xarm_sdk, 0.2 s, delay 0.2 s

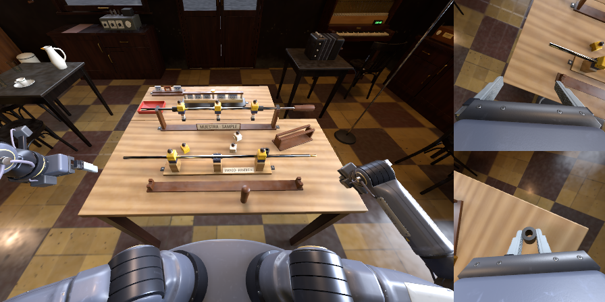R 401 -511 60, 40 -29 -87, -82 -53 -20, 27. L 326 487 236, 40 12 -91, 29 -96 0, 110. Base. Head 0 50. Camera 48 0 678, 64 0 -77, 0 -100 0
right.set_servo_cartesian([401.2, -510.8, 60.3, -166.9, -26.8, -63.1])
right.set_gripper_position(207)
left.set_servo_cartesian([325.6, 487.0, 236.5, -180.0, -25.0, 16.8])
left.set_gripper_position(850)
base.move(0.0, 0.0, 0.0)
head.move(-0.1, 49.9)

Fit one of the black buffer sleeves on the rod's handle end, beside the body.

right.set_servo_cartesian([454.0, -480.2, 77.9, -159.7, 2.7, -70.6])
right.set_gripper_position(131)
left.set_servo_cartesian([325.7, 486.8, 236.7, -180.0, -25.0, 16.8])
base.move(0.0, -0.1, 0.0)
